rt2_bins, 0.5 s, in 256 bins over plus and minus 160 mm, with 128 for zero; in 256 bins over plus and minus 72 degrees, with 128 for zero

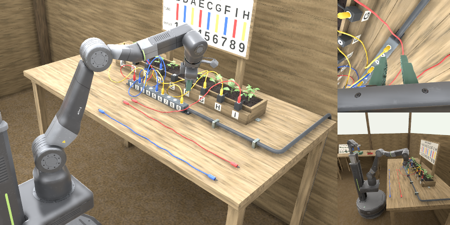R 619 -213 156, 21 27 -94, -71 -62 -34, 23. Base. Camera -504 -1163 866, 63 59 -50, 70 -71 4

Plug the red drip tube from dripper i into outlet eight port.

0 91 217 113 159 170 95 201 128 128 128
